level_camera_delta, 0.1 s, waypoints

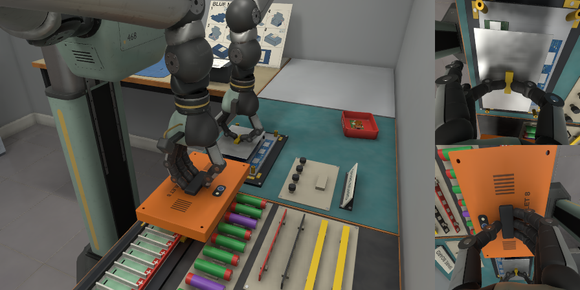R -44 374 520, 1 100 0, -91 1 41, 18, tips 0 -19 145, 23 18 146, 0 17 146, -23 17 146. L 50 428 765, -4 100 3, 91 5 -41, 6, tips 0 14 129, 23 -82 144, 0 -10 130, -23 -77 145. Base. Camera 467, -1 50 86, 100 1 0

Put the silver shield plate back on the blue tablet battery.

R500499501501500500486t500521491i500490497m500490497r500488495 L500502500499500501494t500485490i500500500m500523483r500500500 B499500500
